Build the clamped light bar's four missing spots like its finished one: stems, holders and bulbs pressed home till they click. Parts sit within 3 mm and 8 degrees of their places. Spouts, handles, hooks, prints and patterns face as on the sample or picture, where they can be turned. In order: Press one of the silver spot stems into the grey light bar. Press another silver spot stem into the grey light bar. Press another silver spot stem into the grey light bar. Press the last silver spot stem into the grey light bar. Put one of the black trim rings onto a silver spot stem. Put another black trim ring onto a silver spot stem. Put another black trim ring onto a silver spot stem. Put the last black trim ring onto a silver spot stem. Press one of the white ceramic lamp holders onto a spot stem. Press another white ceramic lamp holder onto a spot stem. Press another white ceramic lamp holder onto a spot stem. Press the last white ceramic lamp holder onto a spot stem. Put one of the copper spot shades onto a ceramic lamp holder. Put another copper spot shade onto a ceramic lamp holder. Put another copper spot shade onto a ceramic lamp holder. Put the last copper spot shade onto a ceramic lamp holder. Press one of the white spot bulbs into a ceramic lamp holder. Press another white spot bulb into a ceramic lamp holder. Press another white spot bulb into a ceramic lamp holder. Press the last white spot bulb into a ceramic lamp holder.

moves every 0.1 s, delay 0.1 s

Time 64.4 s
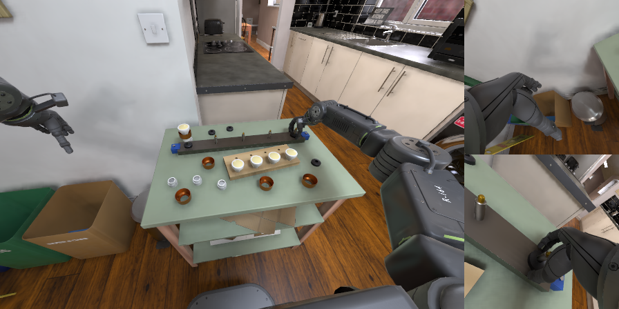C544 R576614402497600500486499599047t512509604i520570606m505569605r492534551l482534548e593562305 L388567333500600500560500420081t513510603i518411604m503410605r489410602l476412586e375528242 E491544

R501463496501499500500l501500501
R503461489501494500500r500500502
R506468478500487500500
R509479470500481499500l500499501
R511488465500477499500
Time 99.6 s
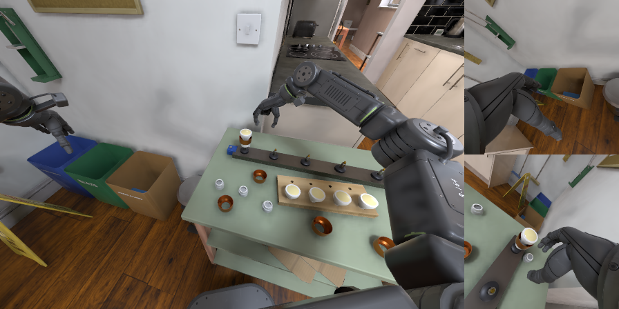C544 R530583378499600499407499536047t513509604i520569606m505569606r492534555l482532550e591553307 L388568333500600500560500420081t513510603i518411604m503410605r489410602l476412586e376528243 E491544

R466546529e452515520
R475556521502500499500
R485558513
R492553506
R497543502
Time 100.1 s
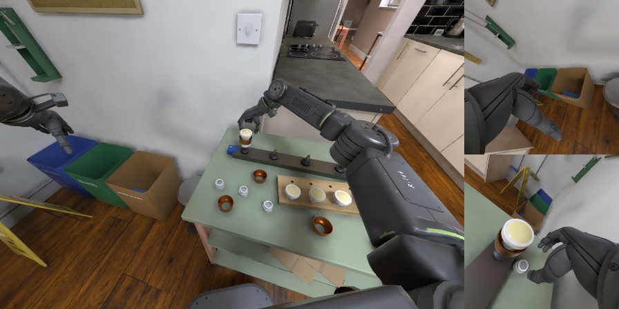C544 R518601388500600500407500536047t513509604i520569606m505569606r492534555l482532550e573558315 L388568333500600500560500420081t513510603i518411604m503410605r489410602l476412586e376528242 E491544

R500531500
R500518499
hold
R500502499
R501500499
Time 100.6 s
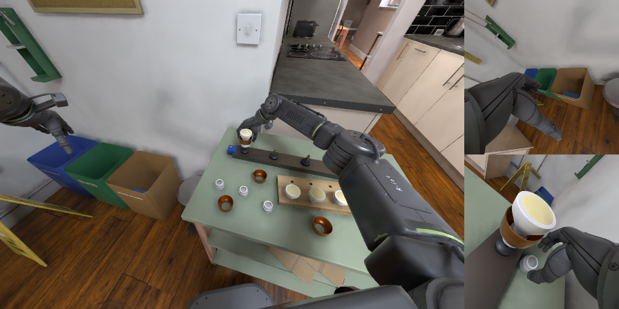C544 R517611389500600500407500536047t513509604i520569606m505569606r492534555l482532550e571565315 L388568333500600500560500420081t513510603i518411604m503410605r489410602l476412586e376528242 E491544

hold
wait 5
R502510498t500504500i500497500m500497500
R502519498t500505500i500498500
R502524498t500502500
R501521499t500503500i500498500m500498500
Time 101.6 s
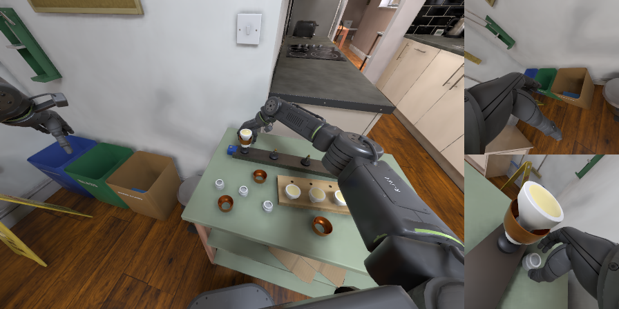C544 R518615388500600500407500536042t513512604i520567606m505566606r492534555l482532550e571566315 L388568333500600500560500420081t513510603i518411604m503410605r489410602l476412586e376528242 E491544

R501513499t499500500m500500499
Ri500499500
Rt500499500m500501500
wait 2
Rt500505500i500495500m500495500
hold
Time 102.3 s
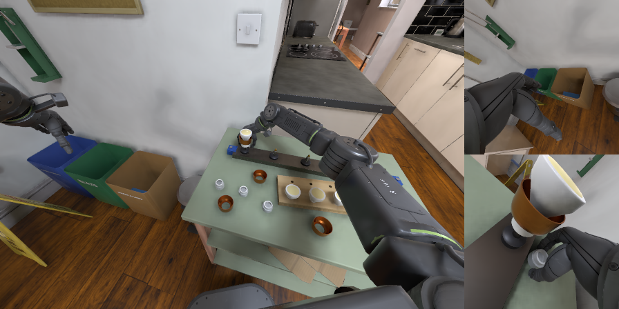C544 R518620389500600500407500536041t513512604i520566606m505566605r492534555l482532550e570569314 L388568333500600500560500420081t513510603i518411604m503410605r489410602l476412586e376528242 E491544

Rt500505500i500494500m500495500
Rt500504500i500494500m500495500
Rt500504500i500494500m500495500
Rt500499500i500499500m500495500
Rt500505499i500496499m500498499
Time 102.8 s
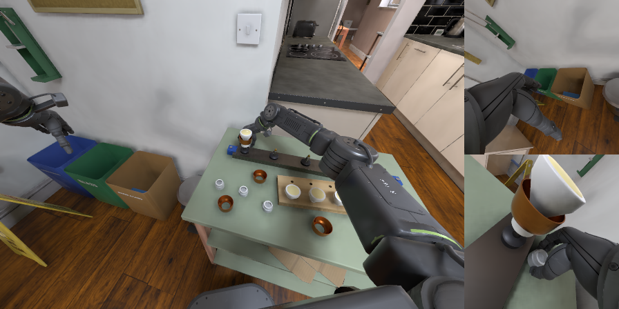C544 R518620389500600500407500536029t512517605i520559606m505559605r492534555l482532550e570569314 L388568333500600500560500420081t513510603i518411604m503410605r489410602l476412586e376528242 E491544

Rt502518496i499491498m500494498r500501498l500501499
Rt503529491i498486496m499490496r500500497l500500498
Rt503531489i498485495m499487495
R501497499i498483494m499486494r500500498l501500498
R501491499i498482494r500500498l501500498
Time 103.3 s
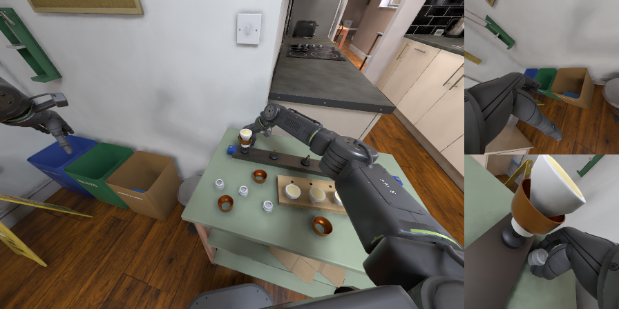C544 R518620389500600500407500536025t512520604i520558606m505557605r492534553l482533548e570569314 L388568333500600500560500420081t513510603i518411604m503410605r489410602l476412586e376528242 E491544

R501481499t503525491i498484495m500488495r500500498
R501469499t503521494i498487496m501491497r500500498l500500498e503483502
R501457498r500500498l500500498
R501445498r500500498
R501437497r500501498l500501498
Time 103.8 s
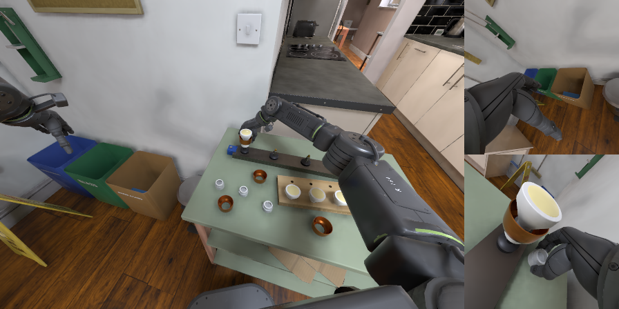C544 R518612389500600500407500536025t512519604i521557605m505557605r492534550l483533545e571565315 L388568333500600500560500420081t513510603i518411604m503410605r489410602l476412586e376528242 E491544

R504433496
R512440489
R526453477499500500500t503523493r499501499l500501499e533479489 Le501499502
R539471466t503526491i497485496m499489496e550488480
R548487458t504529490i497484495m499488495
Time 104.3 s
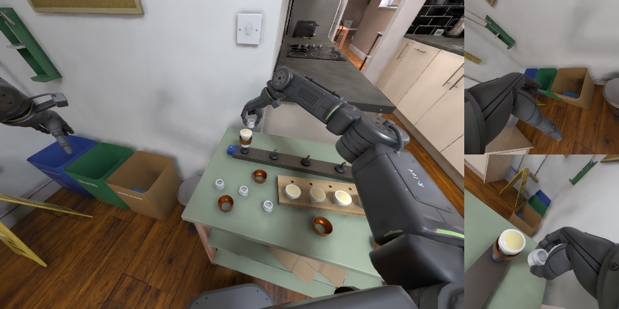C544 R521588386500600501407500536025t512519604i521557605m506557605r492535548l482534543e577554314 L388568333500600500560500420081t513510603i518411604m503410605r489410602l476412586e376528242 E491544

R550504456t504530489i497483495m499487495r500501499
R548519457i498483494
R541530463
R531537472
R520537481
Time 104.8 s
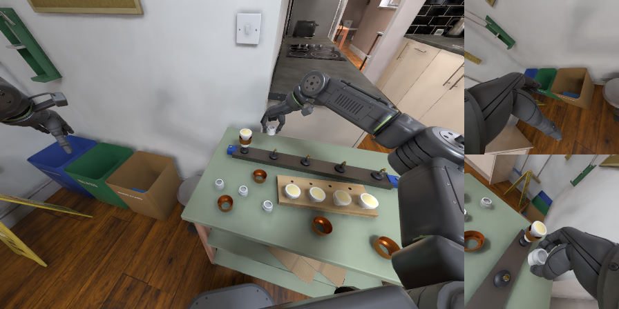C544 R539588370500600501407500537024t512520604i520557606m504556605r492536547l482535543e599555301 L388567333500600500560500420081t513510603i518411604m503410605r489410602l476412586e376528242 E491544

R511532489
R505523495t503522493i498487496m500492497l500501500
R502513497
hold
hold
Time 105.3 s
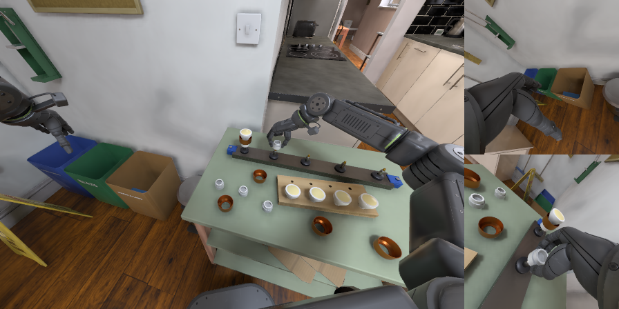C544 R544600365500600500407500536025t513519604i521557605m505556605r492536547l482535543e605560296 L388567333500600500560500420081t513510603i518411604m503410605r489410602l476412586e376528242 E491544

hold
hold
R500501500
R500503500
R500505500
R500506499e499500501
